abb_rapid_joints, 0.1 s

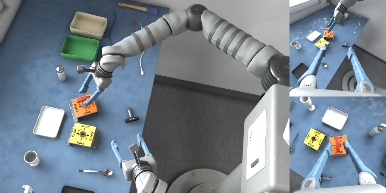R joints 85 40 -99 79 -109 54 -8, 714 -194 115, 42 30 -86, 57 -82 0, 42. L joints 82 53 -87 129 73 -45 35, 496 22 259, 42 -71 -57, -88 -47 -6, 74. Camera 425 415 1368, 4 -46 -88, -98 -18 6
T_ROB_R: MoveAbsJ [84.8,39.6,-98.9,78.8,-109.1,54.3,-8.1], vmax, fine, tool0;
T_ROB_R: g_MoveTo 41.6;
T_ROB_L: MoveAbsJ [81.8,52.8,-87.0,129.4,73.1,-44.8,35.0], vmax, fine, tool0;
T_ROB_L: g_MoveTo 74.4;

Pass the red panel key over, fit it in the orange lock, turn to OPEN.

T_ROB_R: MoveAbsJ [88.7,45.0,-99.2,87.6,-110.8,57.8,-5.6], vmax, fine, tool0;
T_ROB_L: MoveAbsJ [81.8,52.8,-87.0,129.4,73.0,-44.9,35.1], vmax, fine, tool0;
